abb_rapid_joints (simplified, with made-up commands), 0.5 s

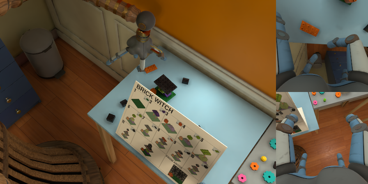R joints 26 16 0 122 18 -112 101, 646 -416 236, 48 9 -87, -36 -89 -29, 195, tips 0 -110 179, 109 0 179, 0 109 179, -109 0 179. L joints 60 68 -104 93 72 -85 126, 622 358 60, -15 1 -99, -2 -100 0, 52, tips 0 36 166, 143 0 160, 0 -36 166, -146 0 158. Torso joints 424. Base. Camera 460 -470 1198, 10 50 -86, 97 -22 -2
T_ROB_R: MoveAbsJ [25.6,16.1,-0.1,122.1,18.5,-112.3,101.2], v10, fine, tool0;
T_ROB_R: g_MoveTo 195.4;
T_ROB_R: Set_thumb [0.0,-109.6,178.9];
T_ROB_R: Set_index [109.4,0.0,179.0];
T_ROB_R: Set_middle [0.0,109.4,179.0];
T_ROB_R: Set_ring [-109.4,0.0,179.0];
T_ROB_L: MoveAbsJ [59.5,67.9,-104.1,92.5,71.9,-85.0,126.2], v10, fine, tool0;
T_ROB_L: g_MoveTo 52.0;
T_ROB_L: Set_thumb [0.0,35.8,166.0];
T_ROB_L: Set_index [143.3,0.1,160.0];
T_ROB_L: Set_middle [0.3,-35.8,166.0];
T_ROB_L: Set_ring [-145.5,0.0,157.6];
Set_torso [424.4];
Set_base [0.0,0.0,0.0];

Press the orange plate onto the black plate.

T_ROB_R: MoveAbsJ [25.6,16.0,-0.1,122.3,18.6,-112.3,101.2], v10, fine, tool0;
T_ROB_L: MoveAbsJ [55.7,63.8,-101.6,85.7,64.2,-77.6,139.9], v200, fine, tool0;
T_ROB_L: g_MoveTo 52.3;
T_ROB_L: Set_thumb [0.0,35.9,166.5];
T_ROB_L: Set_index [146.7,0.1,156.4];
T_ROB_L: Set_middle [0.3,-35.6,165.7];
T_ROB_L: Set_ring [-145.5,0.0,157.8];
